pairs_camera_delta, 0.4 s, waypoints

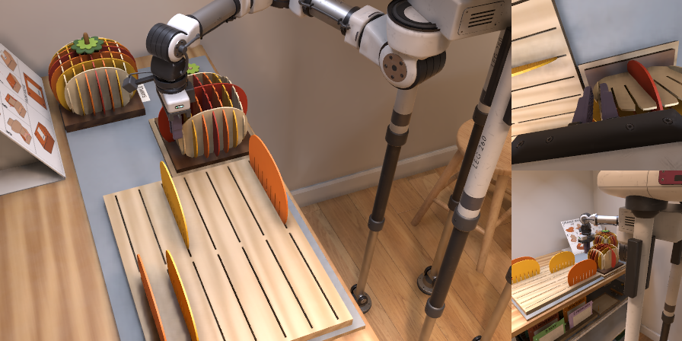R -176 -89 1382, -1 73 69, -36 -65 68, 13. Base. Camera 1016, 1 -72 -69

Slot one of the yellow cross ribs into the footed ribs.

position x=-3 y=-38 z=-54 rotation rx=+0.4 ry=+8.8 rz=+8.4 grip=+3 | base forward=+0 left=+0 turn_left=+0.0
